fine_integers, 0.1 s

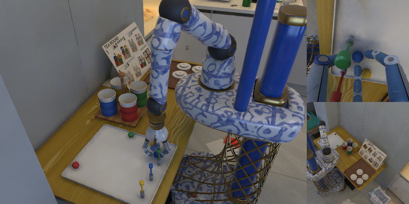R 226 307 762, 1 0 -100, 96 -28 1, 37, tips 0 -27 147, 23 13 147, -23 13 147. Base. Camera -36 970 1558, 30 -74 -60, -93 -37 -1
22567,30716,76209,25105,18824,77,3691,0,-2657,14702,2263,1325,14683,-2318,1298,14675,0,0,0

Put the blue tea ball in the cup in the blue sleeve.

22570,30732,74983,25106,18833,114,3688,0,-2687,14720,2256,1314,14687,-2313,1283,14680,2,1,0
